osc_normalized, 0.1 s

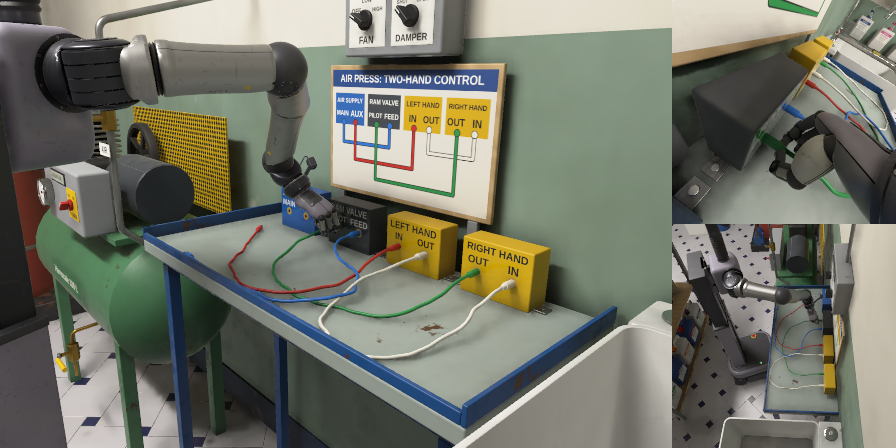R 514 -298 36, 40 -5 -92, -32 -94 -8, 0, tips 13 31 90, 16 46 92, 6 37 52, -8 36 47. Base. Camera -489 -865 386, 84 46 -27, 48 -88 1

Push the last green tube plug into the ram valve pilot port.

[0.004, -0.006, 0.003, 0.000, 0.000, 0.000, 1.00, -0.007, -0.003, 0.001, 0.000, 0.000, 0.000, 0.000, 0.000, 0.000, 0.000, 0.000, 0.000, 0.002, -0.001, 0.000]
